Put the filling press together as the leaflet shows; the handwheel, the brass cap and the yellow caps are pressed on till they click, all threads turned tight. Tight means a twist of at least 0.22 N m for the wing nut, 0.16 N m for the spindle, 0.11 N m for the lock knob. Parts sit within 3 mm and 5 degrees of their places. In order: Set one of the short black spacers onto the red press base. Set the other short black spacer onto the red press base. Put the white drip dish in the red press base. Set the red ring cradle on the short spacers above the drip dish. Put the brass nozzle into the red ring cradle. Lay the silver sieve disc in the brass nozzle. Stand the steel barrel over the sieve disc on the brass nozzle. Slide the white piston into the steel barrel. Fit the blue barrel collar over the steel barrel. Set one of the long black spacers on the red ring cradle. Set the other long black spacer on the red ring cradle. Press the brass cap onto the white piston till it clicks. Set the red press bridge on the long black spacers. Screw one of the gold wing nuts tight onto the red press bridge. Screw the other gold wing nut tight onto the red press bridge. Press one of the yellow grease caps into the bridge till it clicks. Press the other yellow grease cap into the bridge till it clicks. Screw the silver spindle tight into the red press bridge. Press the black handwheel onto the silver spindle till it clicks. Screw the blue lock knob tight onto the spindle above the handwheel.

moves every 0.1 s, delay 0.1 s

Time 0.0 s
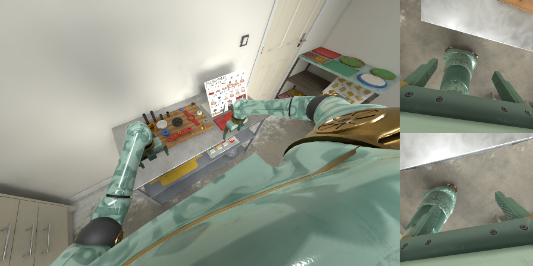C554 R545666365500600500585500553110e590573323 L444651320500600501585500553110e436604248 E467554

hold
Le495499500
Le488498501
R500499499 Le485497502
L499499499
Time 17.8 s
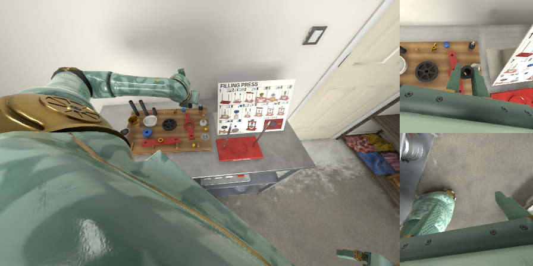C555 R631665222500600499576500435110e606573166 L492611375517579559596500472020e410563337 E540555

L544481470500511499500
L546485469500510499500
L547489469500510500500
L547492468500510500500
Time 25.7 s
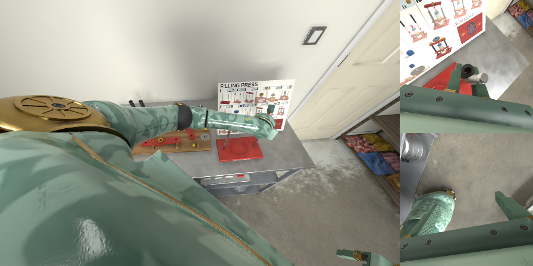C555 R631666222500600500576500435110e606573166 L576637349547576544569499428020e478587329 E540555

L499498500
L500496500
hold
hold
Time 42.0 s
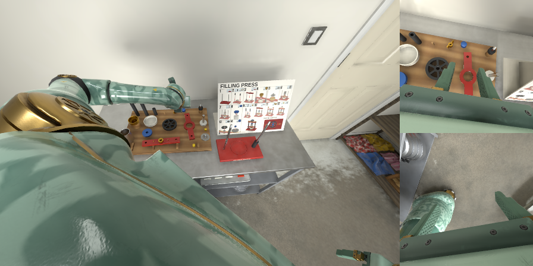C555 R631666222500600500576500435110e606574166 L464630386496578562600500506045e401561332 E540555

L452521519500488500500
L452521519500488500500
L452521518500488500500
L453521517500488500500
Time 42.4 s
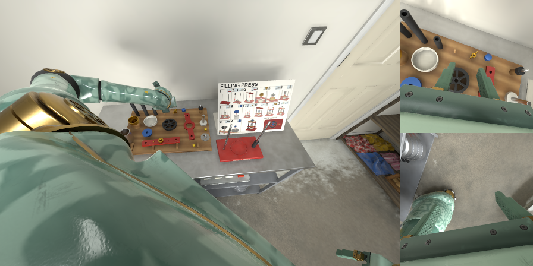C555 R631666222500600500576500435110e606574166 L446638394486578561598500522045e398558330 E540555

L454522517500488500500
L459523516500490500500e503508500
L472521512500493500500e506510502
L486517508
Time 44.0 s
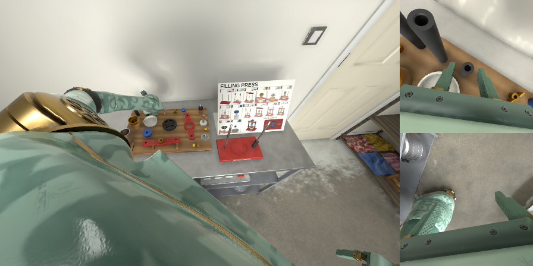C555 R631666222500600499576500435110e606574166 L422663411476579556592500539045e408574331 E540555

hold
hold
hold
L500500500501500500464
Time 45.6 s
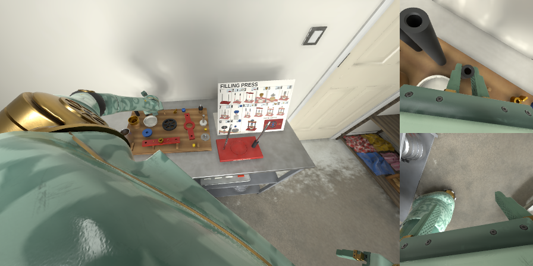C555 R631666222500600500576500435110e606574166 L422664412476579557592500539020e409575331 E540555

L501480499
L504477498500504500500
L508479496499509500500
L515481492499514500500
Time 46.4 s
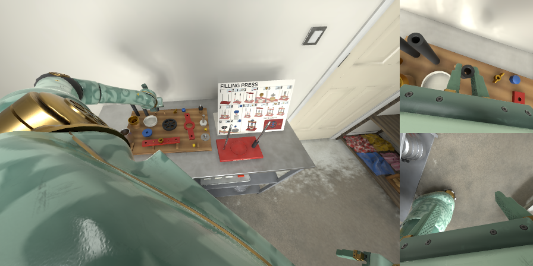C555 R631666222500600500576500435110e606574166 L432648406493579561599501511020e398558330 E540555

L525484485500518500500
L526484485500517500500
L526484485500517500500
L525484485499518500500
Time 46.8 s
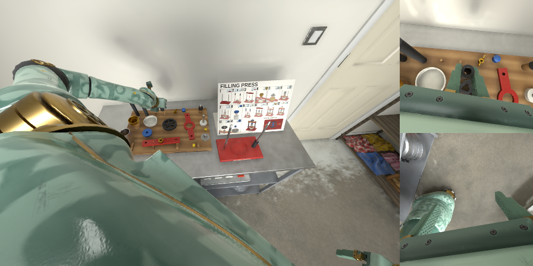C555 R631666222500600499576500435110e606574166 L444640398511579561598501481020e395550329 E540555

L525485484499518499500
L525484483500518499500
L525484484500517500500
L525484484500517500500
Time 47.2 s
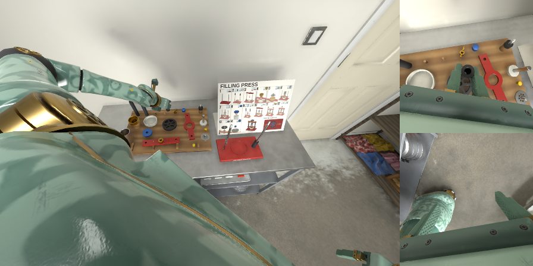C555 R631666222500600499576500435110e606574166 L454634392525579556591500458020e394544329 E540555

L525485483500518499500
L525484483500518500500
L525484483499517500500
L525484482499517500500
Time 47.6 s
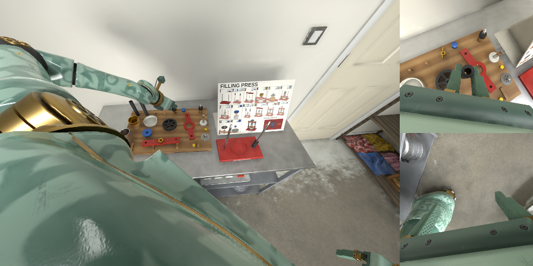C555 R631666222500600499576500435110e606574166 L467626383541579546575500433020e393540329 E540555

L524484482500518500500
L524485482500518499500
L524485482500518499500
L524484483500518500500
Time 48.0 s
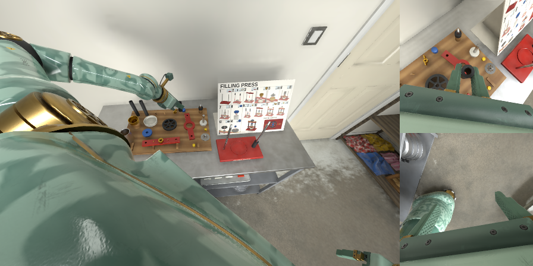C555 R631666222500600499576500435110e606574166 L477619375552579533554500416020e394538329 E540555

L524484482500518500500
L524484481500518500500
L524484482500517500500
L523484482499517500500
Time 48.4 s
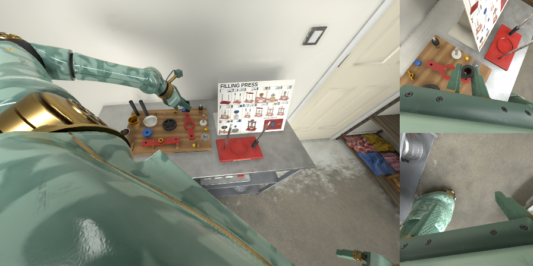C555 R631666222500600499576500435110e606574166 L488612367558579519530500405020e394541330 E540555

L523484481499518500500
L523484481500518500500
L523485482500518500500
L522486482500518500500e512520508
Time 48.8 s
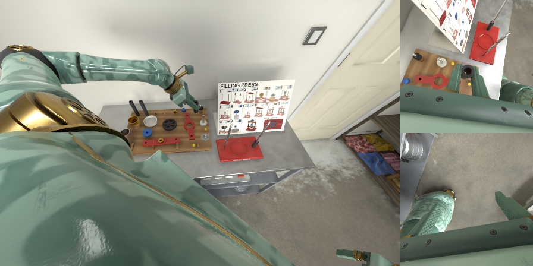C555 R631666222500600499576500435110e606574166 L496606360561579504507500400020e398549332 E540555

L521487482499517499500
L519489484499516499500
L516493486500516500500
L511499490500512500500
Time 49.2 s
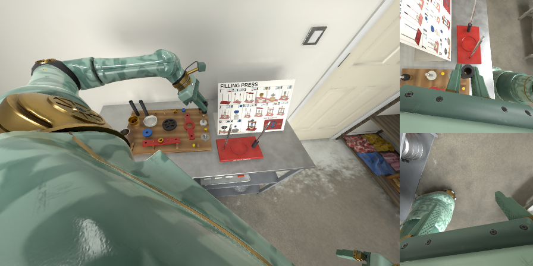C555 R631666222500600499576500435110e606574166 L505601353560579488481500402020e404557335 E540555

L506504494500507500500
L502504498500503500500
L500501500500501500500
hold
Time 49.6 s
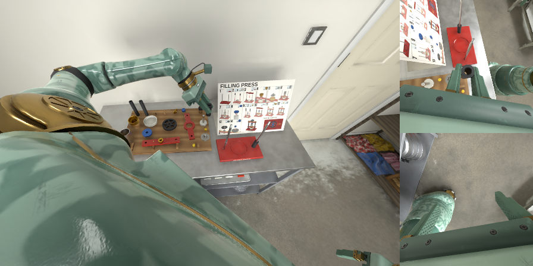C555 R631666222500600499576500435110e606574166 L507602351559579482471500404020e407560336 E540555

hold
L508500496
L518500492
L526500489
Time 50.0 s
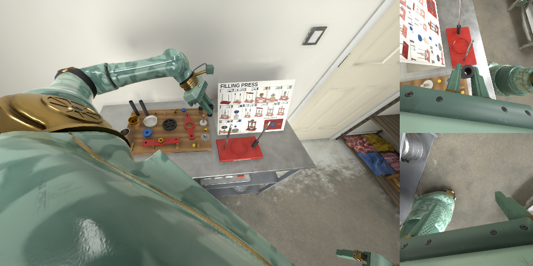C555 R632666222500600499576500435110e606574166 L513602348559579482471500404020e410563337 E540555

L532501487
L534501486
L532500486
L525500489
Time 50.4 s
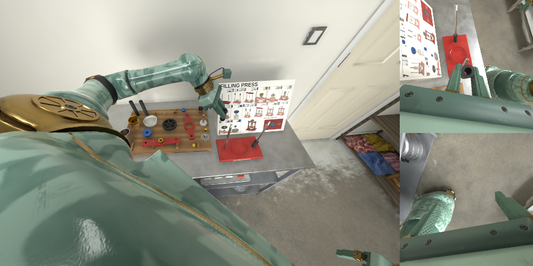C555 R631666222500600499576500435110e606574166 L527603342559579482471500404020e422570341 E540555

L517500493
L508500496
hold
hold
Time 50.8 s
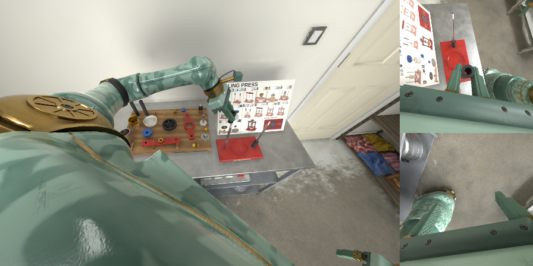C555 R631666222500600500576500435110e606574166 L530603341559579482471500404020e427572341 E540555

hold
L501500500
L503502500
L503503499500500499500
L503503499
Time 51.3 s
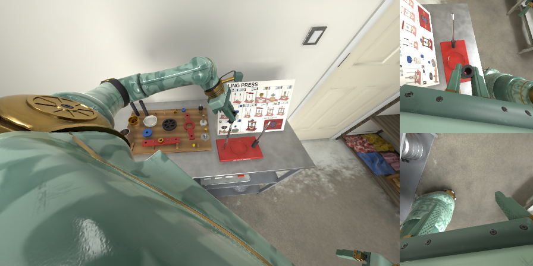C555 R631666222500600499576500435110e606574166 L531604341559579482471500404020e428573341 E540555

L503503499
L502505499
L500506499
L499505500
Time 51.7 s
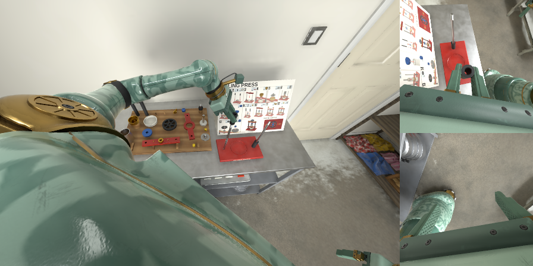C555 R631666222500600500576500435110e606574166 L532606341559578482471500404020e428574341 E540555

L499505500
L500505500
L500505500
L500505500
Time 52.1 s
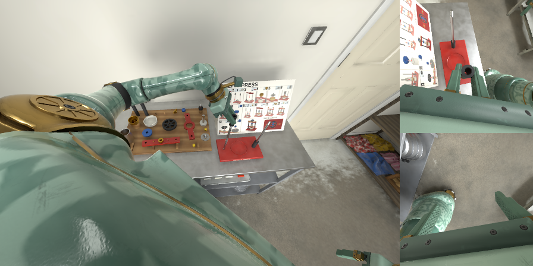C555 R631666222500600500576500435110e606574166 L532608341560578482471500404020e428575340 E540555

L500505500
L499505500
L499505499
L500505500
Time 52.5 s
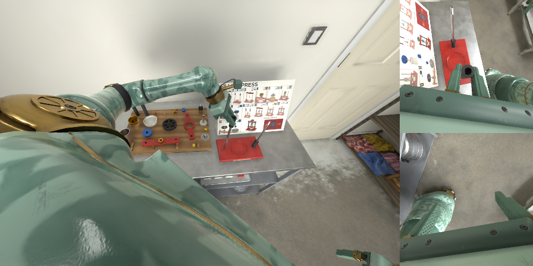C555 R631666222500600500576500435110e606574166 L532610341559578482471500404020e428576340 E540555

L500505500
L500505500
L500503499
L500501500
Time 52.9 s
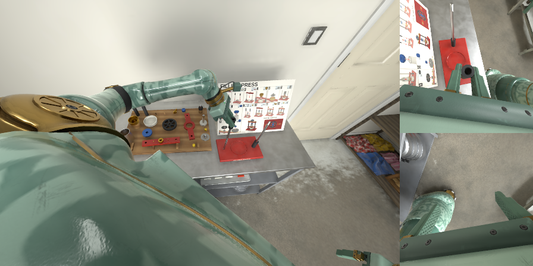C555 R631666222500600500576500435110e606574166 L532613341560578482471500404020e428577339 E540555

hold
hold
L500510500
L500521500
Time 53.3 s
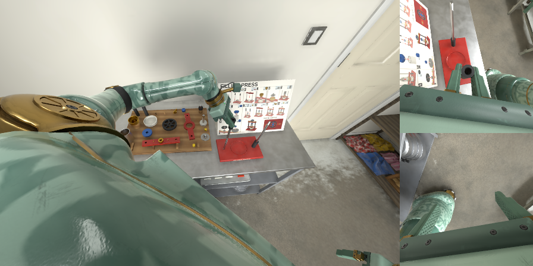C555 R631666222500600500576500435110e606574166 L532614341559578482471500404020e428578339 E540555

L500530500
L499536500501500500500
L499540500
L500539501
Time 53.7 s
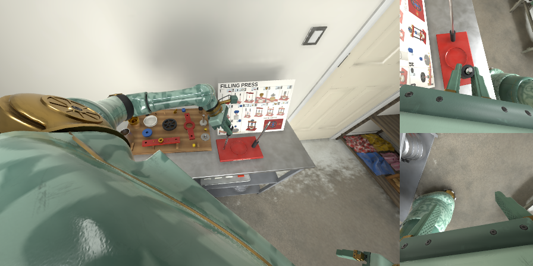C555 R631666222500600500576500435110e606574166 L532630341560578482471500404020e428584335 E540555

L499540500
L499540500
L500540501
L500539501
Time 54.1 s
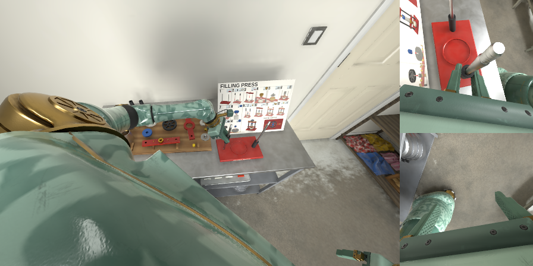C555 R631666222500600500576500435110e606574166 L532648341559578482471500404020e431591330 E540555

L499534501
L499529501
L500521500
L500512500
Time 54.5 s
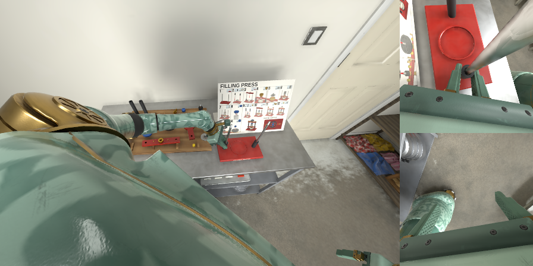C555 R631666222500600500576500435110e606574166 L532661341560578482471500404020e434596326 E540555

L499505501
hold
hold
L500500500500500500500
hold
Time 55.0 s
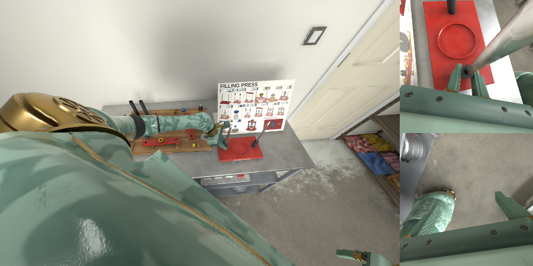C555 R631666222500600500576500435110e606574166 L532661341560578482471500404020e435596326 E540555

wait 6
L500500500500500500522
hold
hold
hold
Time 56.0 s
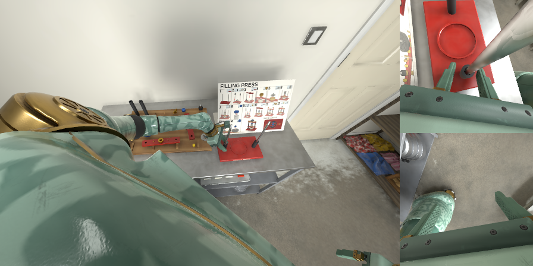C555 R631666222500600500576500435110e606574166 L532662341560578482471500404042e435596326 E540555

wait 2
L493492502
L487484504
L484481505500499501500
L483481506500497501500
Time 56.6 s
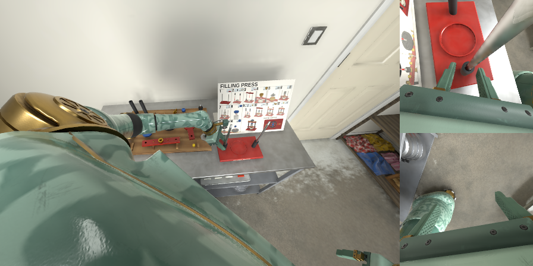C555 R631666222500600500576500435110e606574166 L529657342560578482471501404042e430593327 E540555

L478485510501492503500
L472491514501488505540
L465495517501486506540
L461498520501485507540
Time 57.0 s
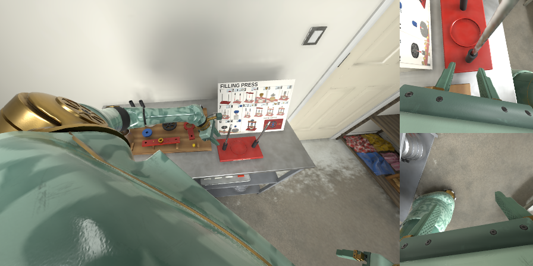C555 R631666222500600500576500435110e606574166 L516652348556583493487501401082e419586329 E540555

L458501521500484508520
L458501520500484507500
L458501520499484507500
L458501520499485507500
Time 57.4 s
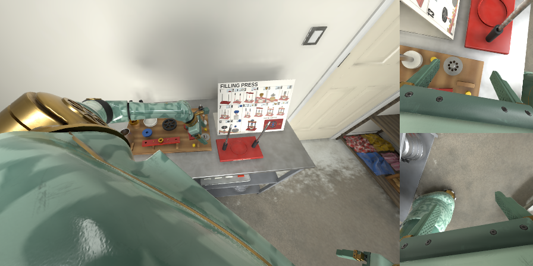C555 R631666222500600500576500435110e606574166 L497652358547588506512500401102e409578329 E540555

L457501521499484507500
L457501520498484507500
L456501519498484507500
L457500520498484507500
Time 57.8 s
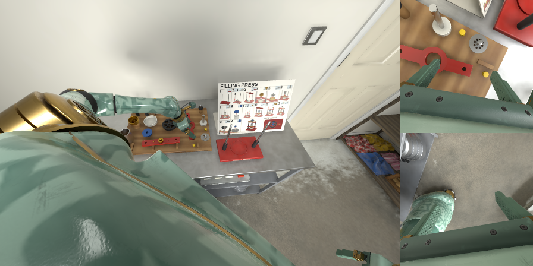C555 R631666222500600500576500435110e606574166 L481653366536592512532500405102e402569329 E540555

L457500520497485507500
L457500519496485506500
L457501518496484506500
L457501518496484506500
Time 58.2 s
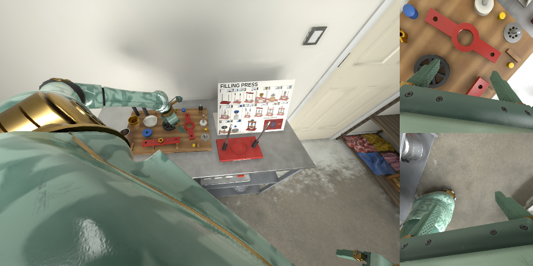C555 R631666222500600500576500435110e606574166 L462653374524596515554500416102e399562329 E540555

L457500518496484506500
L458500518495485506500
L458500518495485505500
L458500518495484505500
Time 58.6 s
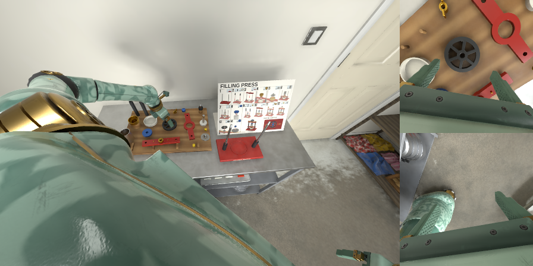C555 R631666222500600500576500435110e606574166 L443653383512599512573500431102e398559329 E540555

L458500517495484505500
L459502516494485504500
L462504515494485503500
L468506513495486503500
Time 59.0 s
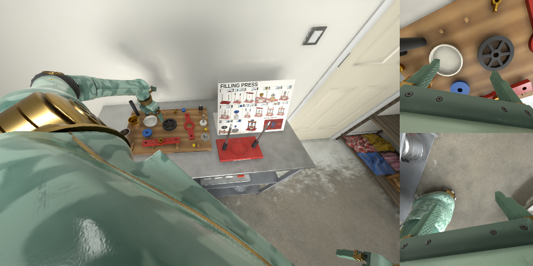C555 R631666222500600500576500435110e606574166 L425654390504600505587500450102e400562330 E540555

L480510507496490503500
L491512503498495502500
L497508501499498501500
hold
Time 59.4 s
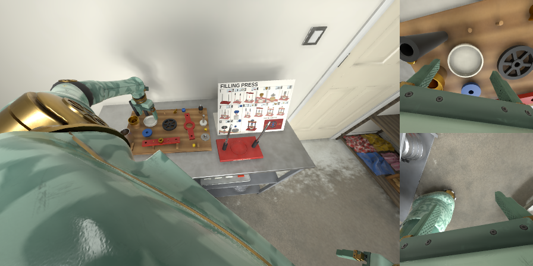C555 R631666222500600499576500435110e606574166 L417658393500600500593500462102e405568331 E540555

hold
L500508500501500500500
L500516499
L500519499
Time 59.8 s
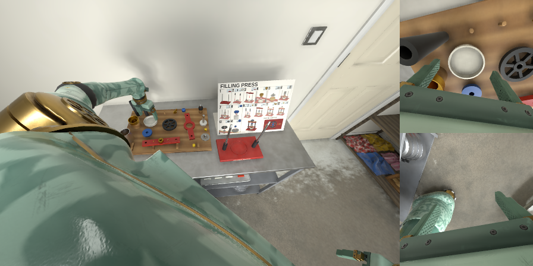C555 R631666222500600500576500435110e606574166 L417662393500600500593500462102e406571331 E540555

L500517500501500501500
L500515500
L500511499
hold
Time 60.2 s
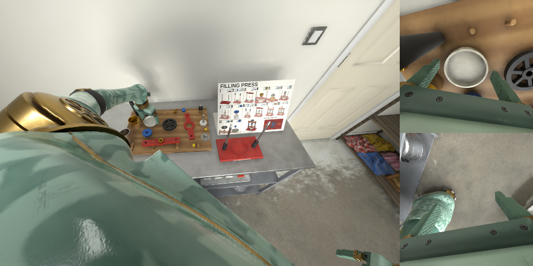C555 R631666222500600500576500435110e606574166 L417668393500600501593501462102e410576331 E540555

L500501500
hold
hold
L500499500500500500469
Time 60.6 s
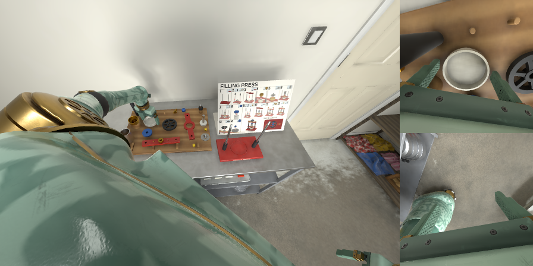C555 R631666222500600500576500435110e606574166 L418669393500600501593501462102e411576331 E540555

hold
hold
hold
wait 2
L499491500
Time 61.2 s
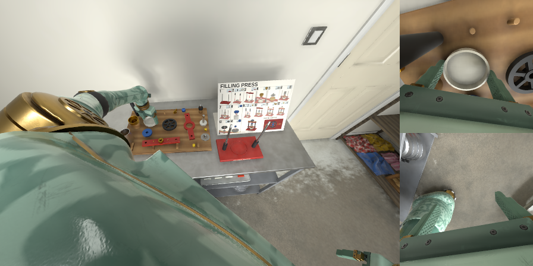C555 R631666222500600499576500435110e606574166 L418669393500600501593501462083e411576331 E540555

L499481500
L500470499
L501463499
L501457499
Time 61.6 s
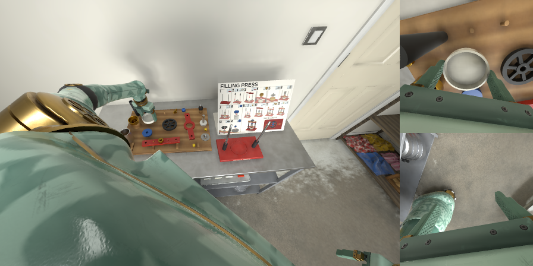C555 R631666222500600500576500435110e606574166 L418655393499600502593501462083e403567331 E540555

L501454499
L500456499
L500460499
L500469499
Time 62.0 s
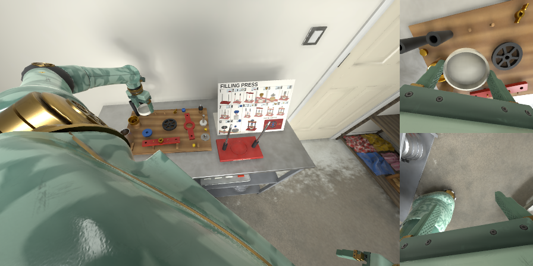C555 R631666222500600499576500435110e606574166 L418639393499600502593501462083e397551330 E540555

L500479500
L500489500
hold
L500500500
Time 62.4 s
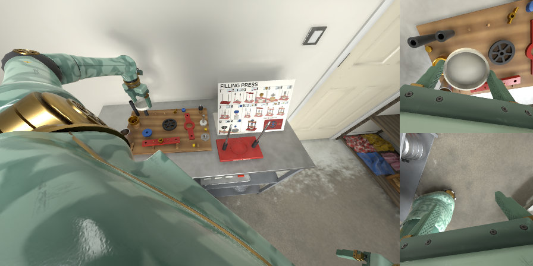C555 R631666222500600499576500435110e606574166 L417633393499600501593501462083e396547330 E540555

hold
hold
L502501499
L509504497
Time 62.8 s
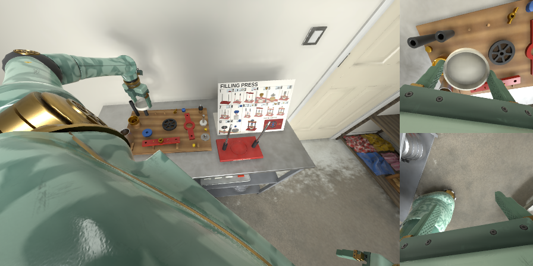C555 R631666222500600500576500435110e606574166 L418633393500600501593501462083e396548330 E540555

L518509494500499500500
L527512492500498500500
L537514491499497500500e509514505
L546513490e513515508
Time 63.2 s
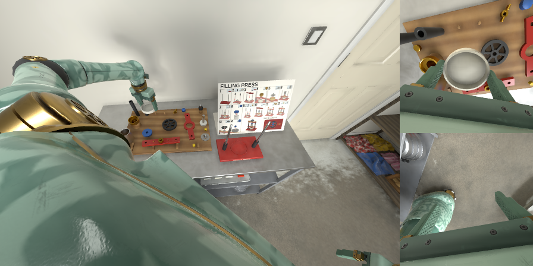C555 R632666222500600499576500435110e606574166 L429638389499600500594501465083e398553331 E540555

L555511489500499499500e516518509
L561509487e521520511
L567504486500501499500e526517514
L573498485500502500500e533515517
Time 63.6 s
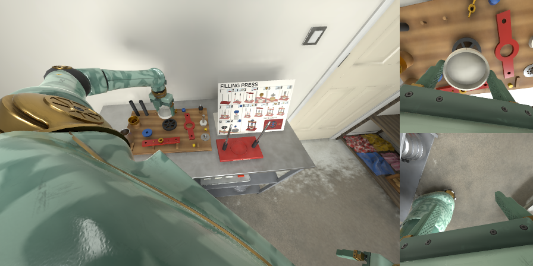C555 R632666222500600499576500435110e606574166 L456642384500600500594500465083e407561336 E540555

L578492483500504500500e540512519
L582485481500506499500e546507521
L583478479500507499500e552499522
L582471476499509499500e556492520
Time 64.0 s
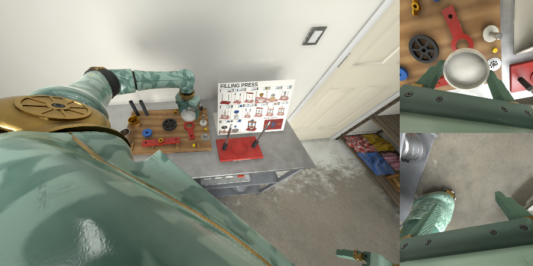C555 R631666222500600499576500435110e606574166 L491636375500600501591500458083e427564345 E540555

L581463474499510500500e560484518
L576458472500511500500e560477514
L571453470500511499500e558470509
L563449468499511499500e555463504
